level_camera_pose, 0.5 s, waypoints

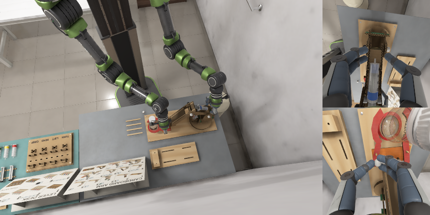R 4 1161 319, 3 100 1, -21 0 98, 4, tips 0 -11 145, 12 10 147, -12 12 145. L 293 1073 422, 0 100 0, 19 0 -98, 38, tips 0 28 145, 12 -26 146, -12 -27 146. Base. Camera 2096, -1 93 37, 100 1 0
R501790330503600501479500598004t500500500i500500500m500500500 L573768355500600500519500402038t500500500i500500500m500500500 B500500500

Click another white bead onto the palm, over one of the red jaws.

R501790330503600501479500598000t500508497i500492497m500494498 L573774355499600500520500402038
